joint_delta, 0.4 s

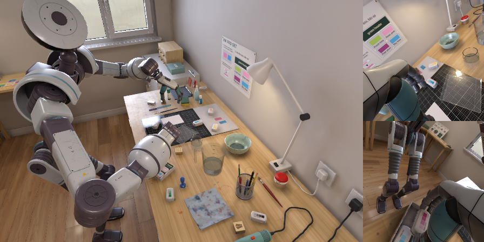R joints 76 60 -70 121 102 -79 -79, 453 -183 75, 1 -1 -100, -68 73 -1, 58, tips 22 18 153, 34 96 155, 9 96 155. L joints 60 57 -36 135 43 -87 49, 589 212 203, 0 0 -100, -99 14 0, 73, tips 22 -11 153, 34 -104 155, 9 -104 154. Torso joints 454. Base. Camera 527 -1075 935, 8 82 -57, 99 -13 -5

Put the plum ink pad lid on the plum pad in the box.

R493501497512492503505485t500511499i499495499m500495499 L500500500501500500500500i500500500m500499500 B500500500
